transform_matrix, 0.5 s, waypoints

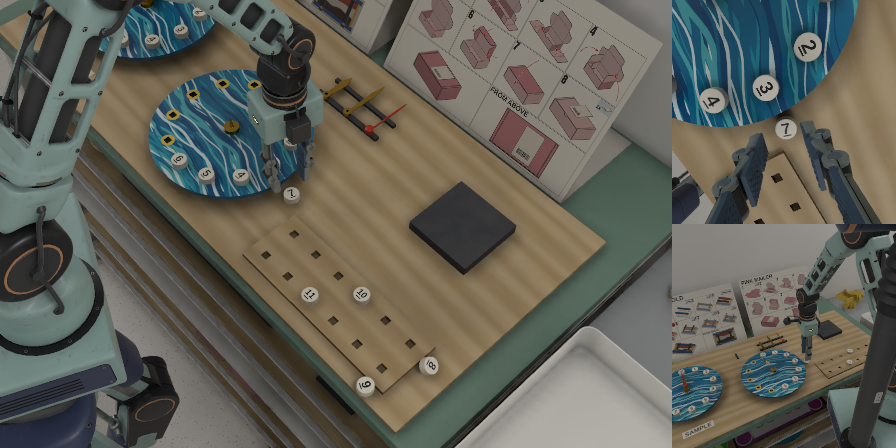R 413 175 83, -1 0 -100, 99 15 -1, 38. Base. Camera 187 -651 1192, 20 53 -83, 94 -35 0
matrix: -0.150 0.989 -0.014 0.413 0.989 0.150 -0.002 0.175 0.000 -0.014 -1.000 0.083; gripper: 0.038
base: 0.000 0.000 0.000

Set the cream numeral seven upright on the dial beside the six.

matrix: -0.150 0.989 -0.005 0.415 0.989 0.150 -0.005 0.172 -0.004 -0.005 -1.000 0.044
